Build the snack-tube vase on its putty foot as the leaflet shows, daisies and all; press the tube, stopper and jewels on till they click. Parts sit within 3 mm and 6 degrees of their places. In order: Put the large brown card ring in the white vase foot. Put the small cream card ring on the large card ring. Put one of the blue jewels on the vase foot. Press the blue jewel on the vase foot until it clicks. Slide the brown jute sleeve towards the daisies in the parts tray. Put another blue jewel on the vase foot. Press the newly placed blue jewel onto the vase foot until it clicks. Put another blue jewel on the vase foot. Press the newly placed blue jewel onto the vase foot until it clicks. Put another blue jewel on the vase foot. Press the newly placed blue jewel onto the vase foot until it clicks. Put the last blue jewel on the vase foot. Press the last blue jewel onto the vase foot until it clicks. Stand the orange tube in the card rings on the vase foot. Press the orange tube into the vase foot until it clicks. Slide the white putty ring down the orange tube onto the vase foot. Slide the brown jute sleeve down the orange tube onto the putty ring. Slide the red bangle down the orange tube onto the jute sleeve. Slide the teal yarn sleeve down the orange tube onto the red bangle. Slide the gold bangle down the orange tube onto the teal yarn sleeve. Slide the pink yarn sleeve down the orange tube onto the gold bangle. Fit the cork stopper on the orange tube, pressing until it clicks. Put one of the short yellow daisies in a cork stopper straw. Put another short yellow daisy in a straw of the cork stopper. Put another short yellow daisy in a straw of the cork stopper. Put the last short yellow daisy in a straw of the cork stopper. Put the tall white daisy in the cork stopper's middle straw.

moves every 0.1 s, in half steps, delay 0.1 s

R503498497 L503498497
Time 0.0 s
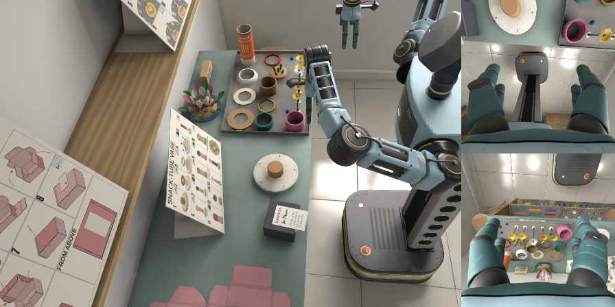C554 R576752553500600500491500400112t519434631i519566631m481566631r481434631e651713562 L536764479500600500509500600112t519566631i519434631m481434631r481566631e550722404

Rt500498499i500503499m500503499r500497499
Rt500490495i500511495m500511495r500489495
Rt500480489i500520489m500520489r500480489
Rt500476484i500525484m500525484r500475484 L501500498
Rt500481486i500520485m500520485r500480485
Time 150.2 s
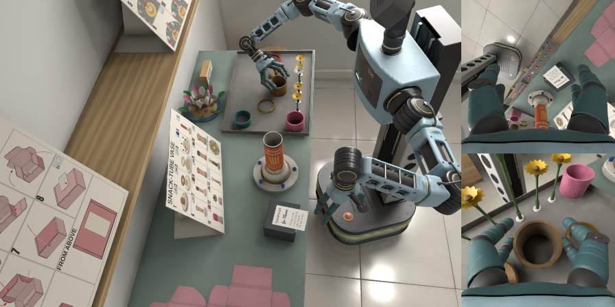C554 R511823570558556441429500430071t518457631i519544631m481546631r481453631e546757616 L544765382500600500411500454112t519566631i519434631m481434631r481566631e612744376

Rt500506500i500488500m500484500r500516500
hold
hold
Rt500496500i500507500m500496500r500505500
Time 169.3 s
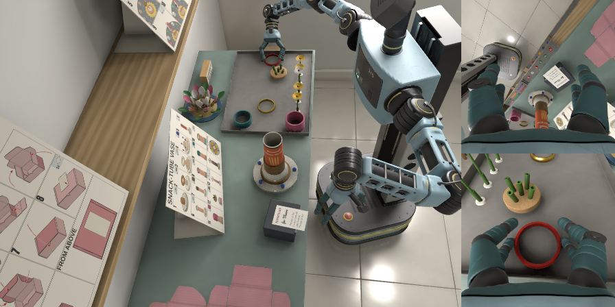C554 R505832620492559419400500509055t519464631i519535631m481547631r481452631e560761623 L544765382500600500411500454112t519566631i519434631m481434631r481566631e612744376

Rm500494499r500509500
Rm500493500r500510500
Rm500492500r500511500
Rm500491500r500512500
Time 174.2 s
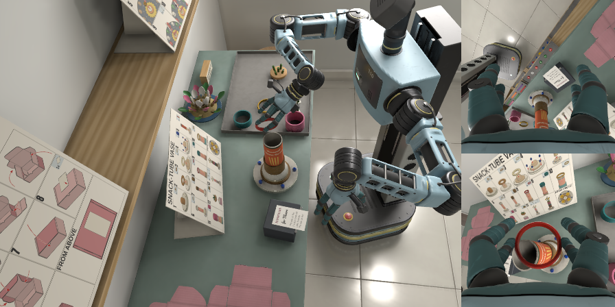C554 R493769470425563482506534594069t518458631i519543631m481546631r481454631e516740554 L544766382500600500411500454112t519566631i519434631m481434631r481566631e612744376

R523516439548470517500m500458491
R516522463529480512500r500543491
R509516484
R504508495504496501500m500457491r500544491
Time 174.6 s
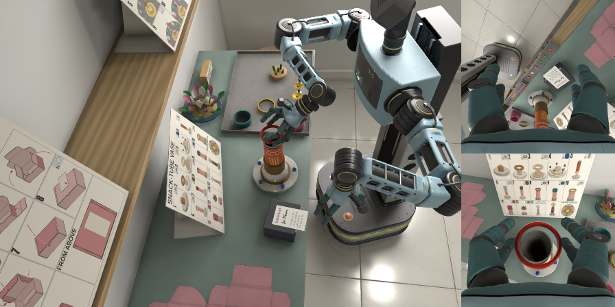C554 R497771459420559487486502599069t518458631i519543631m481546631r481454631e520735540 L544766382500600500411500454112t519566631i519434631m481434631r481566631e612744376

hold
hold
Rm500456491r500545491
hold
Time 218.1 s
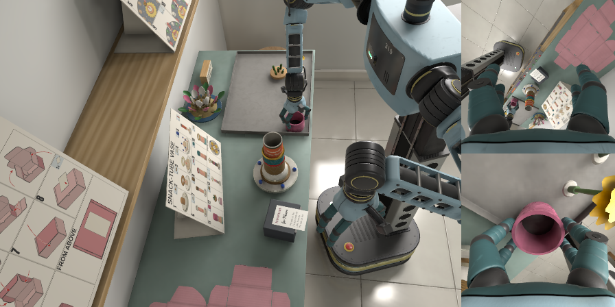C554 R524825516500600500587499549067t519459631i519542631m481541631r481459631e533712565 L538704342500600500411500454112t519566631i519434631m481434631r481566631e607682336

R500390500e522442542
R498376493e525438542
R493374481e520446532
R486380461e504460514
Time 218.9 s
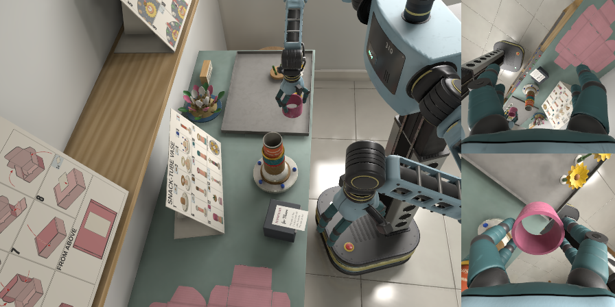C554 R520790508500600500587500549067t519459631i519542631m481541631r481459631e536697572 L538704342500600500411500454112t519566631i519434631m481434631r481566631e607682336

R461416404
R461420401
R459420400
R461422398e441474415
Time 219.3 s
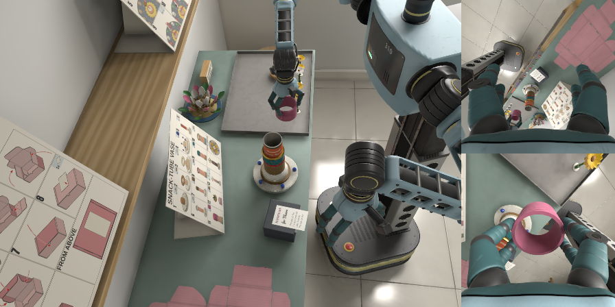C554 R513775492500600501587499549067t519459631i519542631m481541631r481459631e525695562 L538704342500600500411500454112t519566631i519434631m481434631r481566631e607682336

R459424397
R458430396
R458440396
R463466405
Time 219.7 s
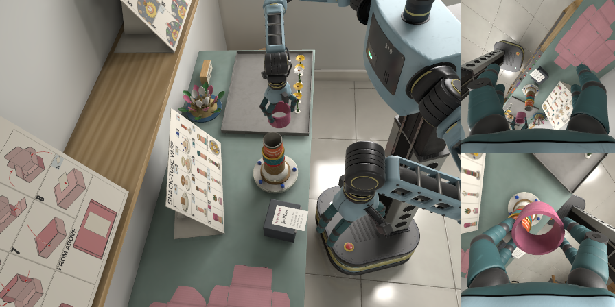C554 R505763474501600501587499549067t519459631i519542631m481541631r481459631e516691548 L538704342500600500411500454112t519566631i519434631m481434631r481566631e607682336

R468492420
R479524445
R486542470
R493538489
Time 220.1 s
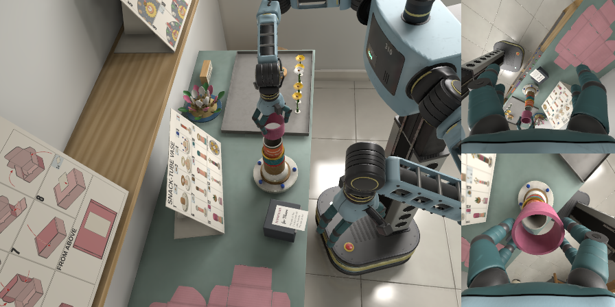C554 R499760459501600501587498549067t519459631i519542631m481541631r481459631e511691534 L538704342500600500411500454112t519566631i519434631m481434631r481566631e607682336

hold
hold
hold
R503500503499500502500
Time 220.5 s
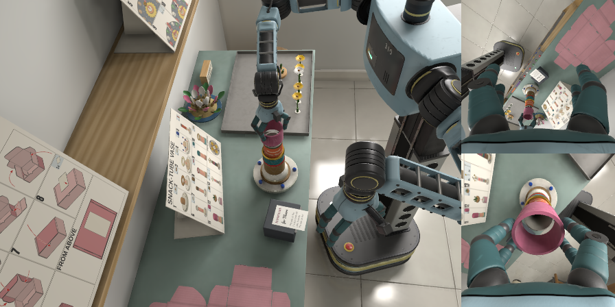C554 R498765458501600501587499549067t519459631i519542631m481541631r481459631e511693531 L538704342500600500411500454112t519566631i519434631m481434631r481566631e607682336

hold
hold
R503506505
R505514507
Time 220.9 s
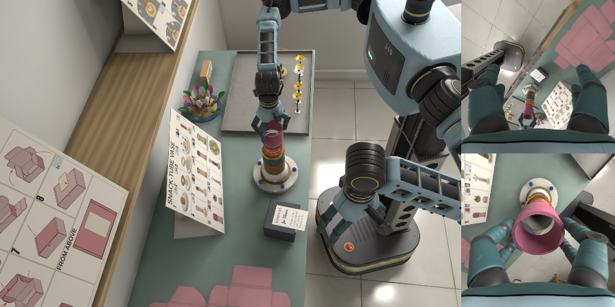C554 R499765458500600500587500549067t519459631i519542631m481541631r481459631e511693531 L538704342500600500411500454112t519566631i519434631m481434631r481566631e607682336

R505518507
R503520505
R502524504
R502530501
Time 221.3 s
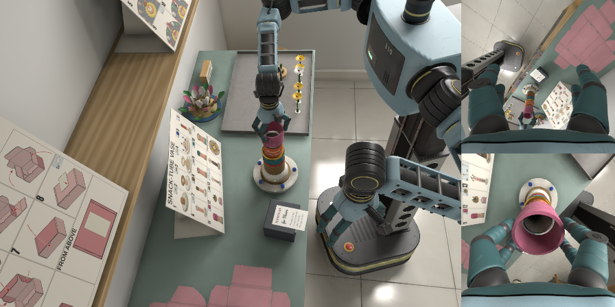C554 R499768458500600500587500549067t519459631i519542631m481541631r481459631e511694532 L538704342500600500411500454112t519566631i519434631m481434631r481566631e607682336

R502540501
R502548501
R502556504
R502556504
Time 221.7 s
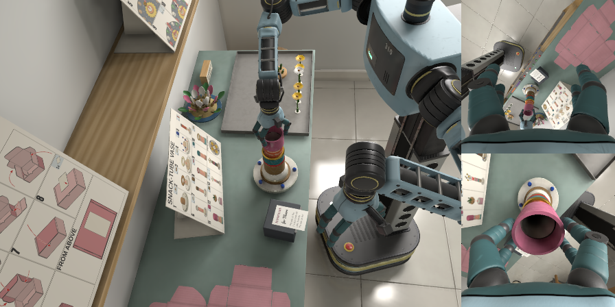C554 R499774458500600500587499549067t519459631i519542631m481541631r481459631e511697531 L538704342500600500411500454112t519566631i519434631m481434631r481566631e607682336

R503548503
R502534501
hold
R502508504
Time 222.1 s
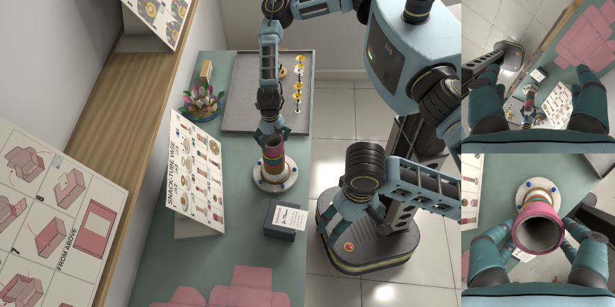C554 R499782458500600500587499549067t519458631i519542631m481541631r481459631e512702529 L538704342500600500411500454112t519566631i519434631m481434631r481566631e607682336

R502502504
hold
hold
hold
hold
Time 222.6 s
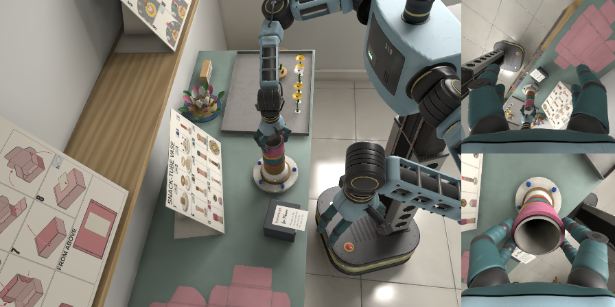C554 R499784458500600500587500549069t519458631i519542631m481542631r481458631e512702529 L538704342500600500411500454112t519566631i519434631m481434631r481566631e607682336

Rt500504500i500492500m500493500r500508500
Rt499500500i500501500m500501500r500501500
Rt500498500i500502500m500502500r500498500
Rt500496500i500504500m500504500r500496500
Rt500492500i500507500m500507500r500492500
Rm500508500
Rt500496500m500505500
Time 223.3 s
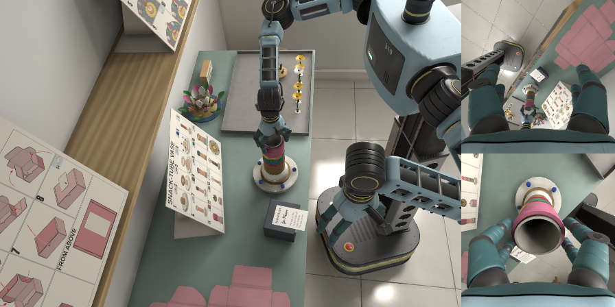C554 R499783458500600500587500549080t519452632i519548631m481547631r481453632e512702529 L538704342500600500411500454112t519566631i519434631m481434631r481566631e607682336

Ri500502500
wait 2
R502472501
R503448503e495470503
R500438506
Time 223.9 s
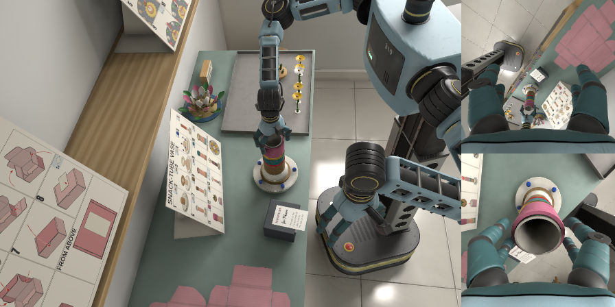C554 R499783458500600500587500549085t519450632i519551631m481550631r481450631e512702529 L538704342500600500411500454112t519566631i519434631m481434631r481566631e607682336

R501446514500504500500t500499500m500501500
R497468540500512500500
R494488569500520500500
R489506599500528500500
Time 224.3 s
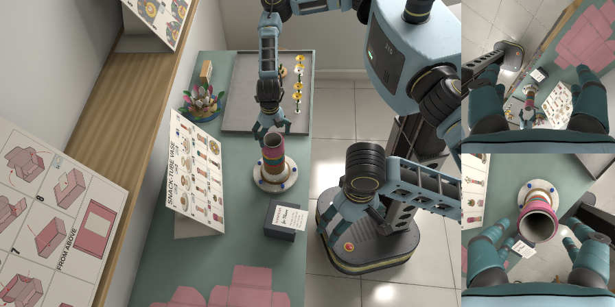C554 R499774460500600500588500547085t519449632i519551631m481551631r481450631e512696533 L538704342500600500411500454112t519566631i519434631m481434631r481566631e607682336

R487518620501532498500
R488524631501536498500
R488528634501538498500
R488530634500538500500
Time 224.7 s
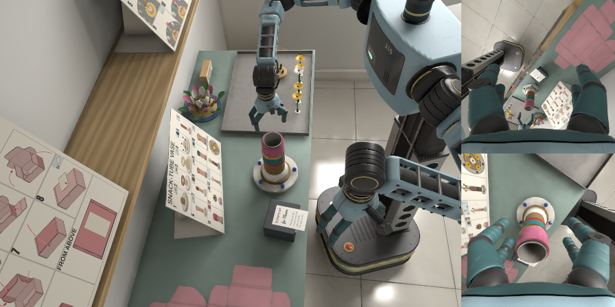C554 R496776478500600500595500531086t519449632i519551631m481551631r481450631e517696548 L538704342500600500411500454112t519566631i519434631m481434631r481566631e607682336

R488530634500538500500
R491530634500538500500
R495530635500538500500e561494570
R499532636502538501500e562492563
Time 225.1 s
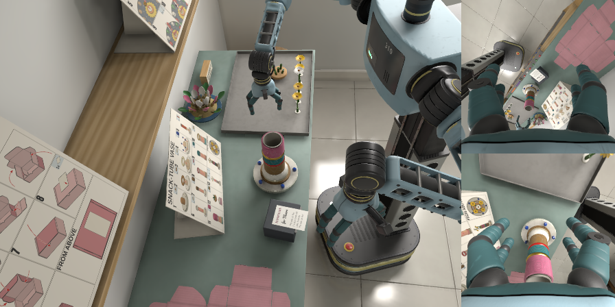C554 R494781500500600500600500509086t519449632i519551631m481551631r481450631e526696564 L538704342500600500411500454112t519566631i519434631m481434631r481566631e607682336

R504532634502538501500
R509532634500538500500
R512530634500538500500
R518530633500538500500
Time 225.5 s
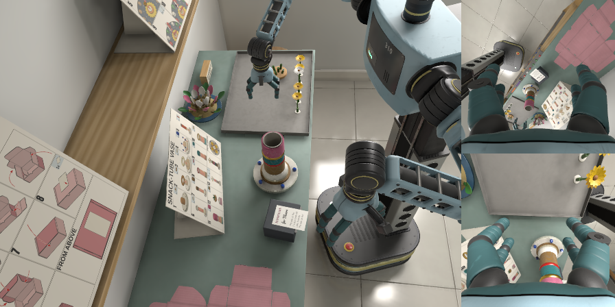C554 R494787525500600499599500484086t519449632i519551631m481551631r481450631e541695577 L538704342500600500411500454112t519566631i519434631m481434631r481566631e607682336

R520530633501538498500
R526530633501538498500
R530530631502538501500
R536530631502538501500
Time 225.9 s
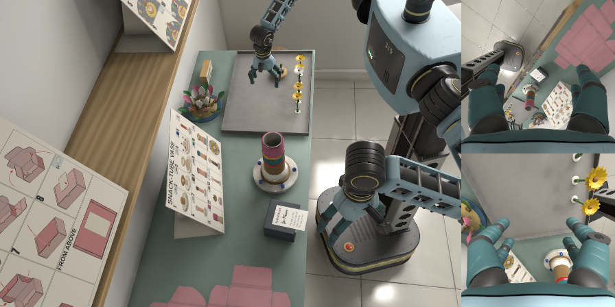C554 R497792545500600499594499465086t519449632i519551631m481551631r481450631e549694581 L538704342500600500411500454112t519566631i519434631m481434631r481566631e607682336

R538530627502538501500
R541532627500538500500
R541536627500538500500
R541542624500538500500
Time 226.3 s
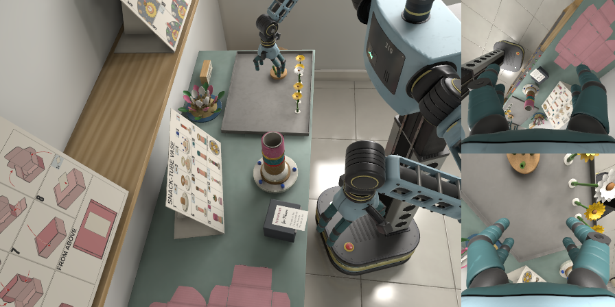C554 R503797566500600499584500446086t519449632i519551631m481551631r481450631e558692585 L538704342500600500411500454112t519566631i519434631m481434631r481566631e607682336

R539550620502536501500
R536566609502532501500
R532578595503528500500
R524580568503520500500
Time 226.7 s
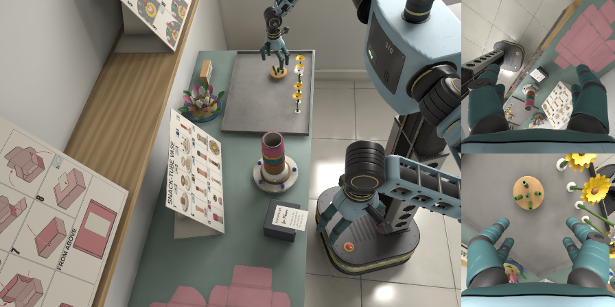C554 R509806587500600499571499429086t519449632i519551631m481551631r481450631e559692585 L538704342500600500411500454112t519566631i519434631m481434631r481566631e607682336

R515574541503512500500
R507550519502506501500e464528480
R505526507e478516489
hold
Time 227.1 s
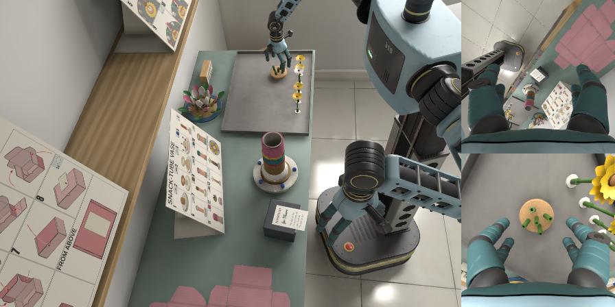C554 R512818596500600499564499423086t519449632i519551631m481551631r481450631e552699582 L538704342500600500411500454112t519566631i519434631m481434631r481566631e607682336

hold
hold
hold
R500522500
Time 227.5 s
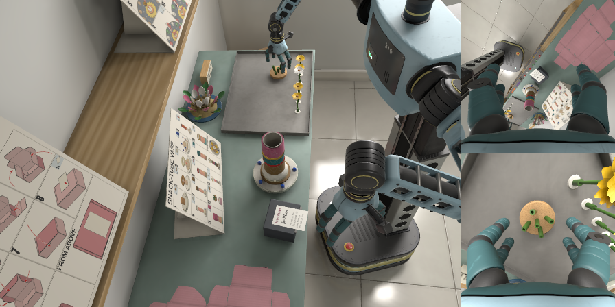C554 R512819596500600500563500423086t519449632i519551631m481551631r481450631e551700582 L538704342500600500411500454112t519566631i519434631m481434631r481566631e607682336

R500546500
R502564501
R502566501
R502556501
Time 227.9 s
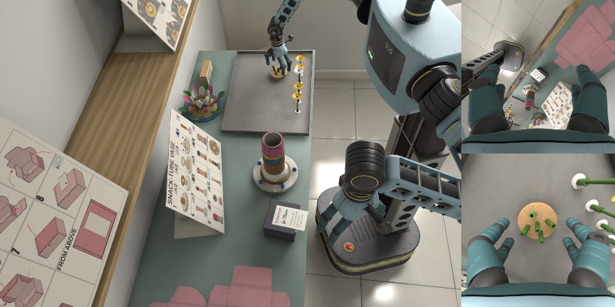C554 R512825596500600499563499423086t519449632i519551631m481551631r481450631e548705579 L538704342500600500411500454112t519566631i519434631m481434631r481566631e606682336

R503542500
R503526500
hold
hold
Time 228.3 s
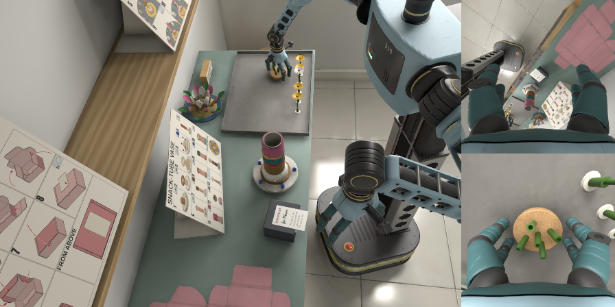C554 R512833596500600499563499423086t519449632i519551631m481551631r481450631e546713574 L538704342500600500411500454112t519566631i519434631m481434631r481566631e607682336

Rt500505500i500495500m500495500r500505500
Rt500511500i500489500m500489500r500511500
hold
Rt500510500i500489500m500489500r500511500
